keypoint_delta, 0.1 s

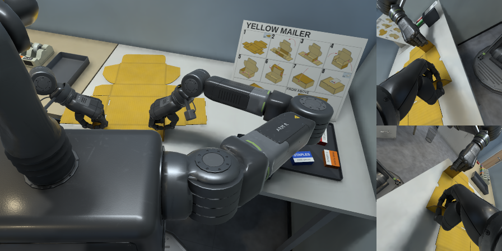R -66 670 535, 0 100 0, -100 0 -1, 0, tips 18 36 106, 20 50 106, 6 46 69, -10 40 58, -21 40 53. L -289 669 531, 0 100 0, -100 0 -1, 0, tips 18 -37 105, 20 -52 106, 6 -46 64, -10 -42 56, -22 -42 51. Base. Camera 712, 2 77 64, 100 -3 0

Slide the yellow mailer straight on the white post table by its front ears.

R503501501504500500495500500t501511494i501493496m500500498r500501498l500501498 L503501501498500500498500500t501491495i501506497m500500498r500498499l501501500 B495514486
